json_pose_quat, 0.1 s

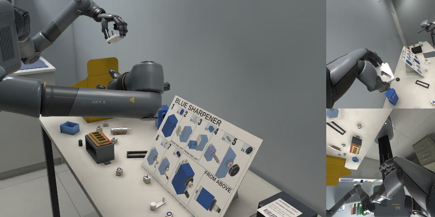R 485 -73 372, -57 81 10, -47 -22 -86, 84, tips 17 -3 124, 28 97 124, 6 97 125, -13 40 67. L 385 483 430, 38 -39 -84, -83 25 -49, 61, tips 17 -6 124, 27 -84 125, 6 -85 125, -14 -43 56. Base. Camera 735 -916 661, -8 92 -37, 99 10 3
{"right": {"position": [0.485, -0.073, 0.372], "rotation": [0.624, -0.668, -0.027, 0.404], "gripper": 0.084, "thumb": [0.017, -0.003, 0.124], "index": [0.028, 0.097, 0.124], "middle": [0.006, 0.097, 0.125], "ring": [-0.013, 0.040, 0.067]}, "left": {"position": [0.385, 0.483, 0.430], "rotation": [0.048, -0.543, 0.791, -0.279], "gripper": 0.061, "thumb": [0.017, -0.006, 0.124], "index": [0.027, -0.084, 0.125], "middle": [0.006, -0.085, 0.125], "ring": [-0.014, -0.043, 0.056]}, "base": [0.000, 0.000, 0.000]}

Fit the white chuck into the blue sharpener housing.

{"right": {"position": [0.478, -0.071, 0.366], "rotation": [0.635, -0.639, 0.033, 0.432], "thumb": [0.017, -0.004, 0.124]}, "left": {"position": [0.393, 0.421, 0.439], "rotation": [0.045, -0.474, 0.822, -0.313], "gripper": 0.047, "thumb": [0.019, -0.028, 0.122], "index": [0.026, -0.074, 0.125], "middle": [0.006, -0.074, 0.123]}}
